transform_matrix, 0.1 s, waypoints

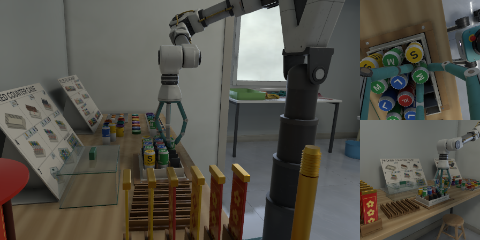R 428 -120 76, -2 1 -100, -66 75 2, 31, tips 0 -21 199, 20 11 199, -19 11 199. Base. Camera 618 742 349, -25 -95 -21, -97 25 2
matrix: -0.752 -0.659 -0.017 0.428 -0.659 0.752 0.010 -0.120 0.006 0.019 -1.000 0.076; gripper: 0.031; thumb: 0.000 -0.021 0.199; index: 0.020 0.011 0.199; middle: -0.019 0.011 0.199
base: 0.000 0.000 0.000

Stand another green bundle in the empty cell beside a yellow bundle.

matrix: -0.752 -0.659 -0.017 0.428 -0.659 0.752 0.011 -0.121 0.006 0.019 -1.000 0.078; thumb: 0.000 -0.022 0.199; index: 0.019 0.011 0.199; middle: -0.020 0.011 0.199
